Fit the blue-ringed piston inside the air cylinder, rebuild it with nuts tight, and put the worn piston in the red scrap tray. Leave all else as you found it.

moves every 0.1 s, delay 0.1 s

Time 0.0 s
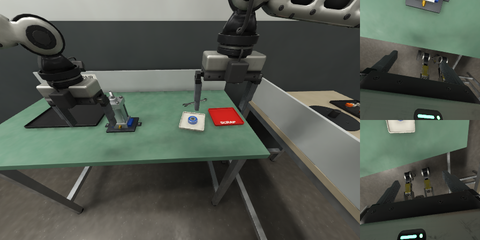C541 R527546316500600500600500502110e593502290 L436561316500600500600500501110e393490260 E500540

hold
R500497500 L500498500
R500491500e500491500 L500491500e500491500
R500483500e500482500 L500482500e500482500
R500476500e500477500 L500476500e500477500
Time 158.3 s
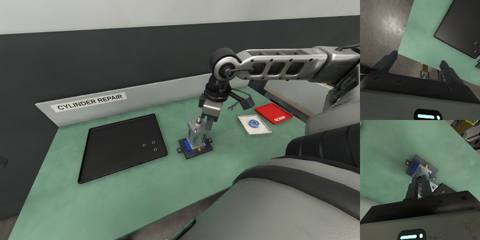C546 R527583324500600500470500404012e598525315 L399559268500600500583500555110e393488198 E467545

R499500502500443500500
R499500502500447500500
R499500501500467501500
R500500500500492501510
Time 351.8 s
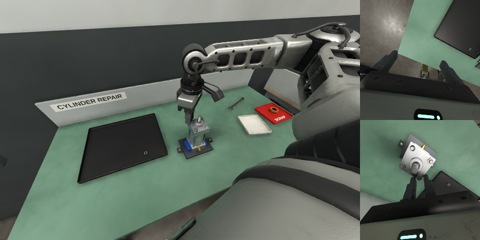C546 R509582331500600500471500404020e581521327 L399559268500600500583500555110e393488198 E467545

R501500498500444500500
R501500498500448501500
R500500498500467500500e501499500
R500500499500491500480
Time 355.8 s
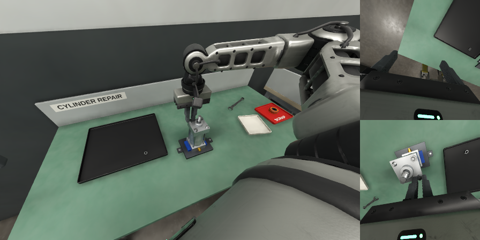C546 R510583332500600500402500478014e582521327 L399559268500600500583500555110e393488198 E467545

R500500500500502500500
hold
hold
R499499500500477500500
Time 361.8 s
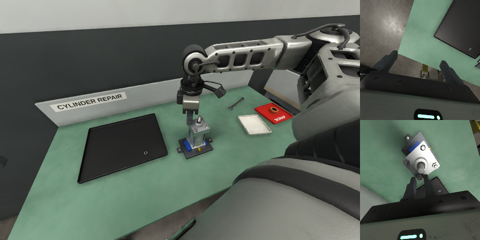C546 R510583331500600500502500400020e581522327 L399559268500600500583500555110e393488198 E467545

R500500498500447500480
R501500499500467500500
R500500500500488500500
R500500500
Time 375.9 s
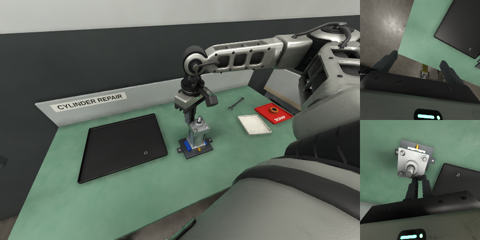C546 R510584332500600499425500434012e582521327 L399559268500600500583500555110e393488198 E467545

R502500501500553500500
R502500501500533500500
R501500501500508499510
R499500500500479499508e498496501
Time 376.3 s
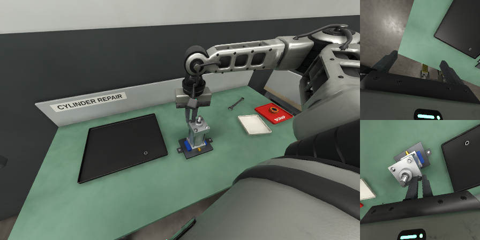C546 R511584332500600499401500488012e583522327 L399559268500600500583500555110e393488198 E467545

R498500500500456500500
R498500499500445500500
R498500498500443500500
R499501498500443500500e498499501
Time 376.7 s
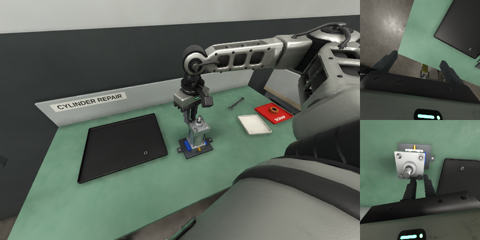C546 R510583332501600500427500431020e582521327 L399559268500600500583500555110e393488198 E467545

R499500498500444501500
R499500498500444501500
R500500497500444500500
R501500498500444500500e501499499
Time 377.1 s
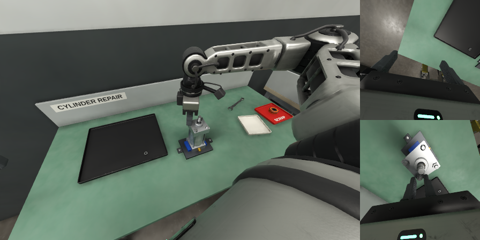C546 R509584331500600500502500400020e581522328 L399559268500600500583500555110e393488198 E467545

R501500498500447500500
R500500499500466500500
R500500499500491500480
R500500501500522500500
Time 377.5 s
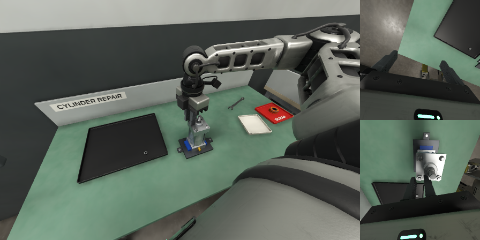C546 R510583330500600500558500419020e581522327 L399559268500600500583500555110e393488198 E467545

R499500502500545500500
R500500502500555500500e500497500
R500500502500556500500
R501500502500556500500
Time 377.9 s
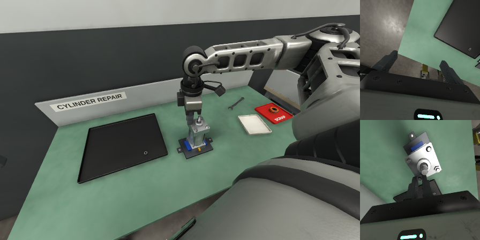C546 R510584331500600500499500400012e581522327 L399559268500600500583500555110e393488198 E467545

R501500502500556500500
R501500502500557500500e502497499
R502500502500557500500
R502500501500556500500
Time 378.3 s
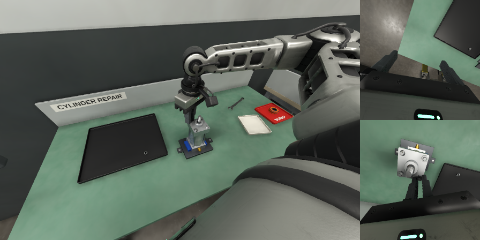C546 R510584332500600500425500434012e582521327 L399559268500600500583500555110e393488198 E467545

R502499501500552500500
R502499501500533500500
R501499500500509500510
R499499500500479500508
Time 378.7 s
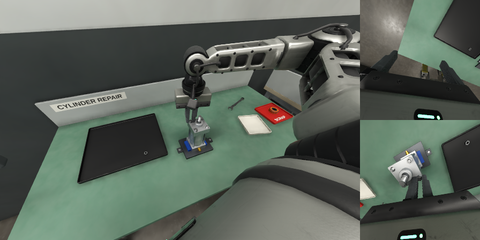C546 R511584332500600500401500487012e582522327 L399559268500600500583500555110e393488198 E467545

R498500500500456500500e497497501
R498501499500445500500
R498500498500444500500
R499500498500444500500
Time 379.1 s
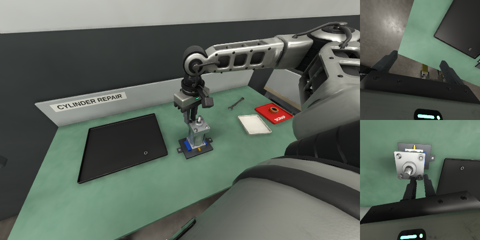C546 R510584332500600500427500431020e582521327 L399559268500600500583500555110e393488198 E467545

R499500498500443500500e498500501
R499500498500443500500
R500500498500444500500
R501500498500444500500e502499499
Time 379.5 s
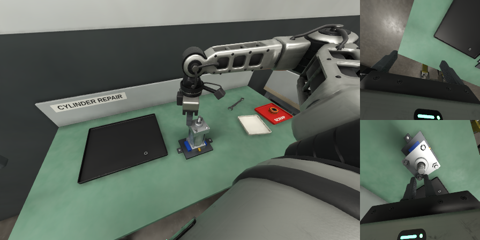C546 R509584331500600500503500400020e581522328 L399559268500600500583500555110e393488198 E467545

R501500498500447500480
R500500498500466500500
R500500499
hold
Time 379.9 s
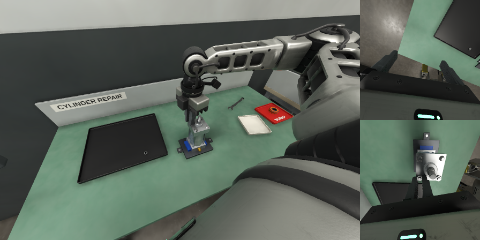C546 R510584330500600500558500419012e581522327 L399559268500600500583500555110e393488198 E467545

hold
hold
R500500500500511500500
R500500501500521500500
R500500501500525500500
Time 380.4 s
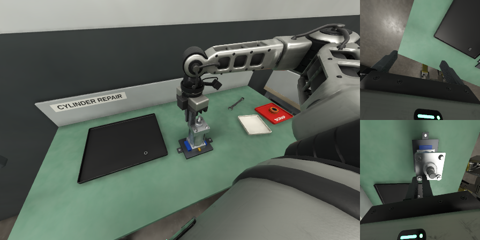C546 R510584330500600500550500414012e582522327 L399559268500600500583500555110e393488198 E467545

R500500501500526500500
R500500501500526500500
R500500501500526500500
R500500501500525500500e498496500
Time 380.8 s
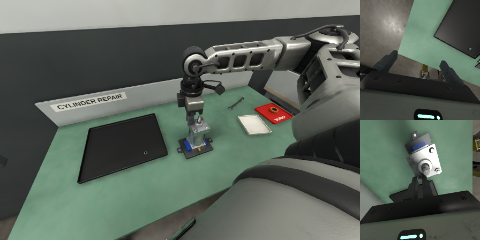C546 R510584331500600500514500401012e581522327 L399559268500600500583500555110e393488198 E467545

R500500501500524500500
R500500501500516500500
hold
hold
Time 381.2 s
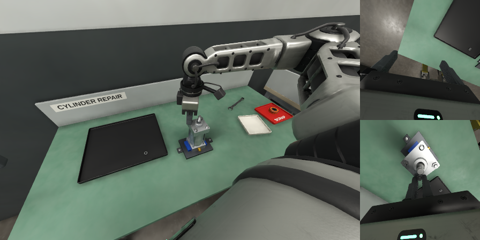C546 R510584331500600500488500401012e581521327 L399559268500600500583500555110e393488198 E467545

R500500501500512500500
R500500501500524500500
R501500501500529500500
R501500501500527500500
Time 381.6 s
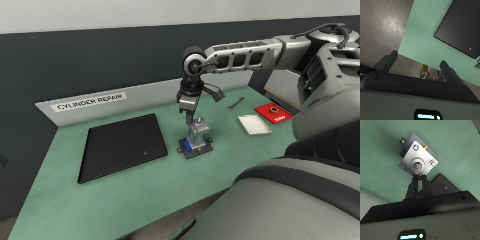C546 R510584331500600500472500404013e581522328 L399559268500600500583500555110e393488198 E467545

R500500501500518500500
hold
hold
hold
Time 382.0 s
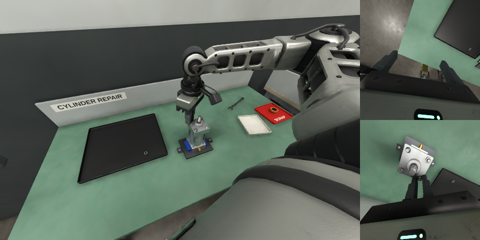C546 R510584331500600500448500414014e581522327 L399559268500600500583500555110e393488198 E467545

R500500500500501500510
R500500500500501500507
hold
hold
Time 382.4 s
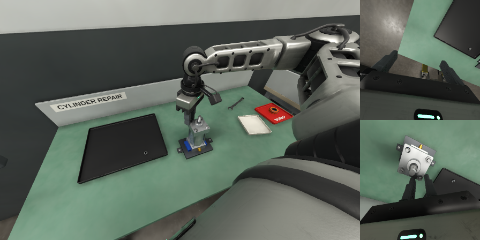C546 R510584331500600500447500415021e581522327 L399559268500600500583500555110e393488198 E467545

hold
hold
R500487500
R499475500500499500500
R496472499500498500500
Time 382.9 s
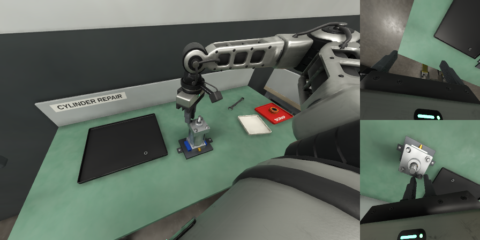C546 R510580331500600500447500415021e582521327 L399559268500600500583500555110e393488198 E467545

R493479497500495500506
R485495495500487500500e487490505
R477510494500478500500e477494510
R469522491500470500500
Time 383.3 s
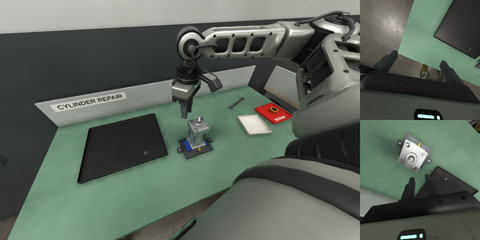C546 R506574330500600500456500410027e578517328 L399559268500600500583500555110e393488198 E467545

R464530489500466500500
R461534488500464500500
R459535487500462501500
R458535487500462501500
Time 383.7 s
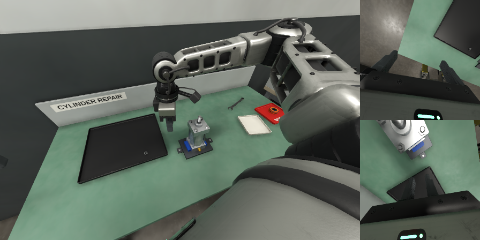C546 R489587325501600500510500401027e562520334 L399559268500600500583500555110e393488198 E467545

R459534488500462501500e453514505
R461532488501464501500e454514501
R465530489501467501500e458515498
R471524491500474500500
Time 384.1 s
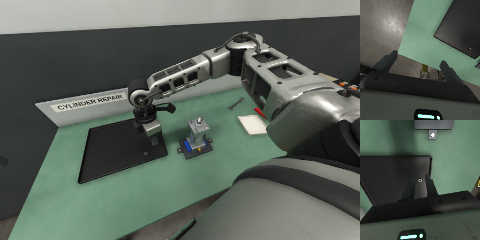C546 R472602319500600500561500421027e542526336 L399559268500600500583500555110e393488198 E467545

R479517494500481500500
R489509497500490501500
R497503499500497501500
hold
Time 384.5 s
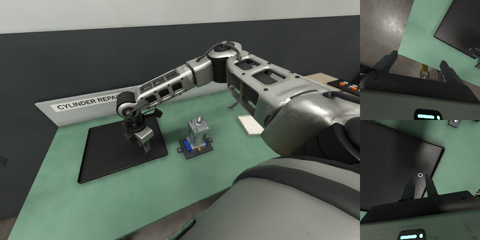C546 R465608317500600500578500437027e531531335 L399559268500600500583500555110e393488198 E467545

hold
hold
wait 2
R500512500
R500524500
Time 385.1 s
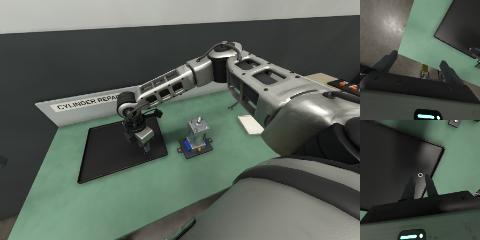C546 R465608317500600500578500437027e531531335 L399559268500600500583500555110e393488198 E467545

R500525500
R500518501
R500510500
hold
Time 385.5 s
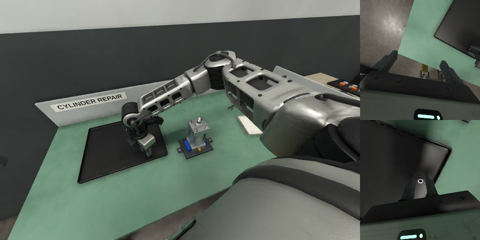C546 R465618317500600500578500437027e530536335 L399559268500600500583500555110e393488198 E467545

R500500500
R500500500500500500474
hold
hold
hold
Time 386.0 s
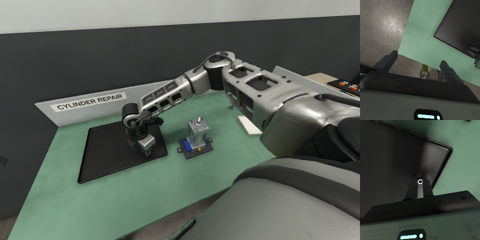C546 R465618317500600500578500437012e529536334 L399559268500600500583500555110e393488198 E467545

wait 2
R502486500
R505472501
R516463502500502500500
R529461503500504500500
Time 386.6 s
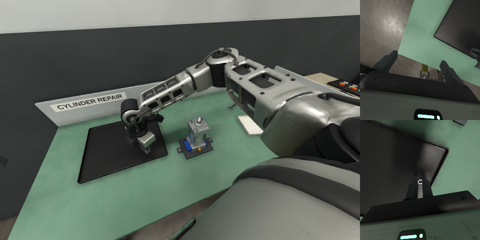C546 R466612317500600500578500437012e531533335 L399559268500600500583500555110e393488198 E467545

R539460505500505500500e542475502
R544461506499506499500e548476499
R545461505499506499500
R546461505500506499500
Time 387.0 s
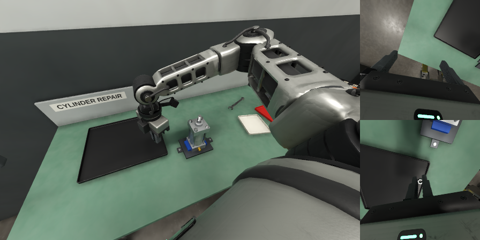C546 R478597319499600501574501433012e549523336 L399559268500600500583500555110e393488198 E467545

R547463505500506499500
R548465506499506499500
R550467506499506500500
R551470506500505500500
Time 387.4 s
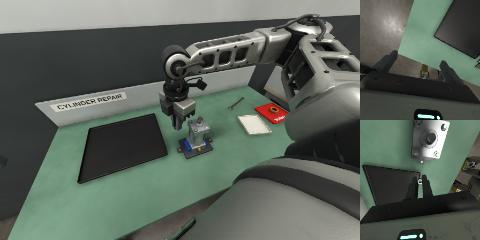C546 R501579321500600500567500426012e572518331 L399559268500600500583500555110e393488198 E467545

R547477506500505499500
R542485505500504499500
R532497504500503499500
R522508503500503499500
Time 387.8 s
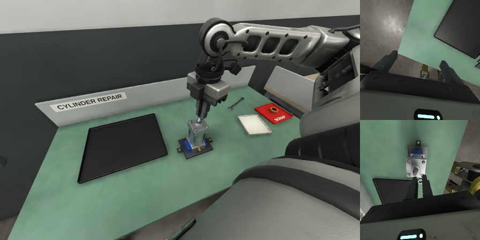C546 R520569324499600500561501421012e593522320 L399559268500600500583500555110e393488198 E467545

R512519502
R504525501
R501523501
R500516500
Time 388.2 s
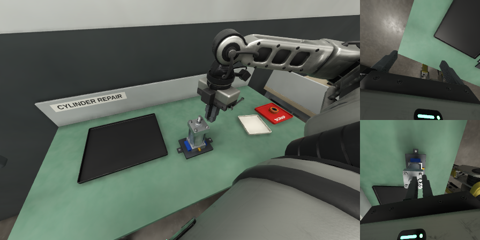C546 R527575325500600500559500419012e598526316 L399559268500600500583500555110e393488198 E467545

R500508500
R500503500
hold
hold
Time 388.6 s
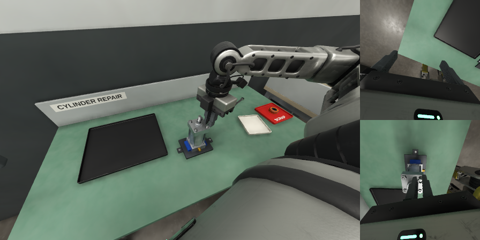C546 R527580325500600500559500419012e598527316 L399559268500600500583500555110e393488198 E467545

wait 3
R500501500
R500503500
R500505500
R499506500
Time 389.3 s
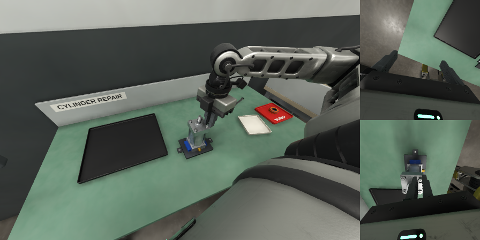C546 R527581325500600500559500419012e598527316 L399559268500600500583500555110e393488198 E467545

R499505500
hold
hold
R500500499500523500500
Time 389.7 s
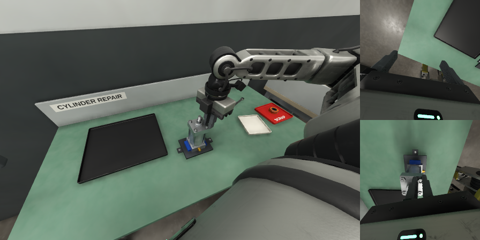C546 R527582325500600500559500419012e598527316 L399559268500600500583500555110e393488198 E467545

R500500498500546500500e501498499
R500500498500556501500
R500500498500556501500
R499500498500556500500
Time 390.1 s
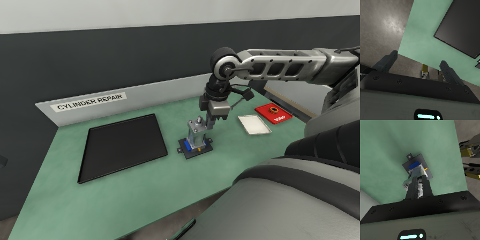C546 R527582324500600500499500400012e599527315 L399559268500600500583500555110e393488198 E467545

R498500498500557500500
R498500498500557500500
R498500499500556500500e499495500
R497500499500556500500
